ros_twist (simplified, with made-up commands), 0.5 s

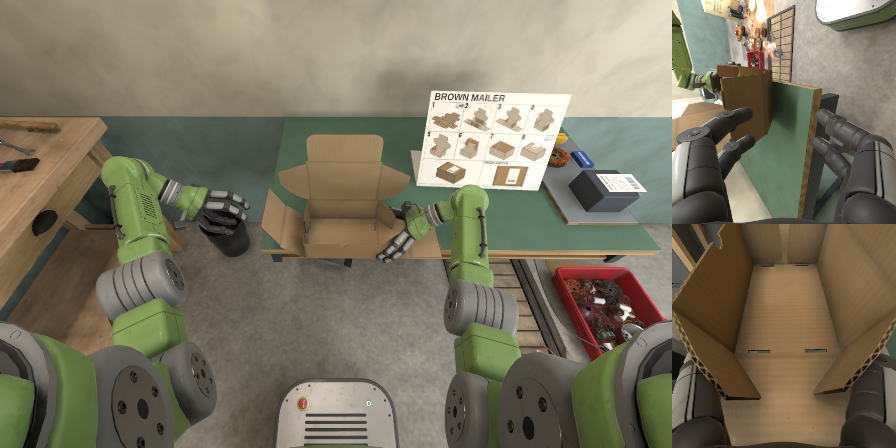R 547 -135 22, 1 79 -62, 100 -1 1, 126, tips 19 -79 145, 18 88 140, -18 81 142, -18 -74 145. L 541 269 110, -1 -77 -64, 0 64 -77, 69, tips 18 43 146, 18 -42 145, -18 -43 145, -18 42 145. Base. Head 0 54. Camera 106 0 697, 58 0 -81, 0 -100 0

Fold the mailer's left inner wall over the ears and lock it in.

right_twist: {linear: {x: 0.000, y: 0.000, z: 0.000}, angular: {x: 0.00, y: 0.00, z: 0.00}}
right_gripper: {position: 0.126}
right_thumb: {thumb_x: 0.000, thumb_y: 0.000, thumb_z: 0.000}
right_index: {index_x: 0.000, index_y: 0.000, index_z: 0.000}
right_middle: {middle_x: 0.000, middle_y: 0.000, middle_z: 0.000}
right_ring: {ring_x: 0.000, ring_y: 0.000, ring_z: 0.000}
left_twist: {linear: {x: 0.005, y: -0.014, z: -0.050}, angular: {x: -0.01, y: 0.00, z: 0.00}}
left_gripper: {position: 0.070}
left_thumb: {thumb_x: 0.000, thumb_y: 0.000, thumb_z: 0.000}
left_index: {index_x: 0.000, index_y: 0.000, index_z: 0.000}
left_middle: {middle_x: 0.000, middle_y: 0.000, middle_z: 0.000}
left_ring: {ring_x: 0.000, ring_y: 0.000, ring_z: 0.000}
cmd_vel: {linear: {x: 0.000, y: 0.000}, angular: {z: 0.000}}
head: {pan: 0.00, tilt: 0.00}
